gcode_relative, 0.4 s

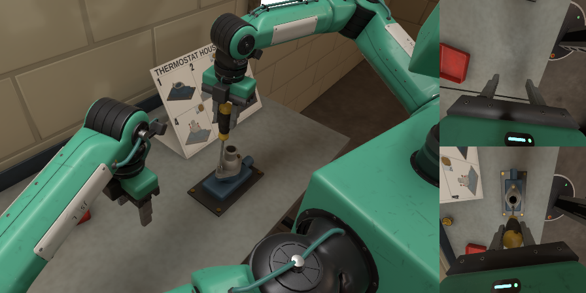R 466 62 270, 2 -1 -100, -90 -43 -2, 33. L 376 339 222, 1 0 -100, -97 -25 -1, 60. Base. Camera -11 444 738, 58 -46 -67, -57 -82 6

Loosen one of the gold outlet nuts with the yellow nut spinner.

T1 G91 G1 X0.2 Y-0.3 Z0.1 A-0.1 B0.4 C29.5 S23.3
